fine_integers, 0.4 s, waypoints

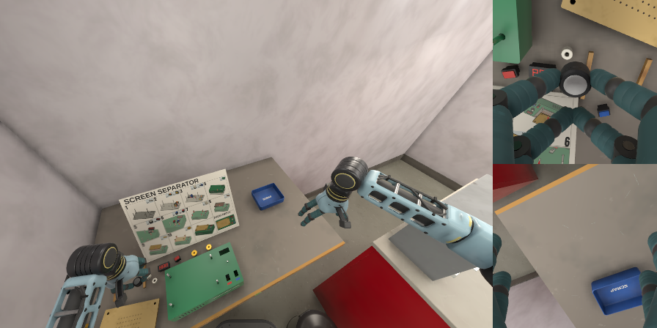R 418 -258 267, 0 0 -100, 0 100 0, 112, tips 19 -66 131, 19 66 131, -19 66 131, -19 -66 131. L 277 363 144, 7 5 -100, -51 86 1, 19, tips 19 18 130, 19 -17 131, -19 -7 130, -19 4 131. Base. Head 0 43. Camera 135 -1 786, 73 0 -68, 0 -100 0
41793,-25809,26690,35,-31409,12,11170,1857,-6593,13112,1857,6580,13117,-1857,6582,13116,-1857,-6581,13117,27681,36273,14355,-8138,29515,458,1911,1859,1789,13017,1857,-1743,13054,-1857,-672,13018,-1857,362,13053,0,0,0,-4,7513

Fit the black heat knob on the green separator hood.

41819,-25767,26695,36,-31422,12,11170,1857,-6583,13117,1857,6567,13123,-1857,6567,13123,-1857,-6567,13123,34352,21107,14150,-5533,30148,136,433,1859,410,12512,1857,424,12064,-1857,1317,11923,-1857,-1710,11767,-3,2,-1,-6,7512
